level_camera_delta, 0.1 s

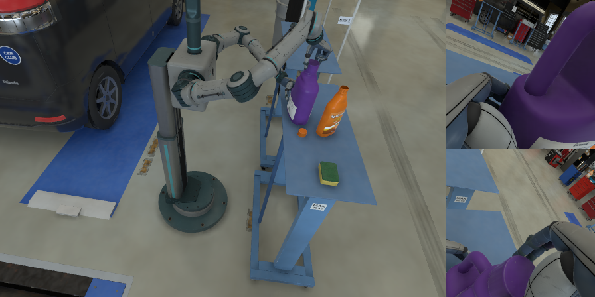R 411 566 1051, 0 100 -1, 85 1 53, 50, tips 15 11 123, 25 74 123, 7 76 124, -8 29 64, -17 31 57. L 404 784 1095, 3 40 -91, -100 0 -3, 79, tips 15 -4 123, 21 -99 121, 4 -97 123, -12 -95 120, -28 -103 97. Camera 1845, 3 73 69, 100 -4 0

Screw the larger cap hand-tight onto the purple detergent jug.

R500499499500551499485t502523495i498485497m499484496r500500499l501500501 L499500499500500500485t500457490i499520503m500517500r500507501
